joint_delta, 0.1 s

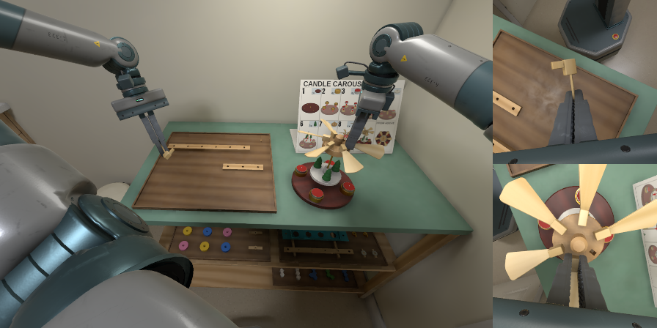R joints 97 -7 -81 54 -89 100 138, 679 125 208, 1 0 -100, 97 23 1, 11. L joints 20 124 -42 113 -40 69 62, 313 542 188, -6 -40 -92, -96 28 -6, 2. Torso joints 657. Base. Head 40 43. Camera 118 57 567, 56 47 -68, 64 -77 0

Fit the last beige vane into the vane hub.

R498508501522508504681489 L448494559473654562636498 B500500500
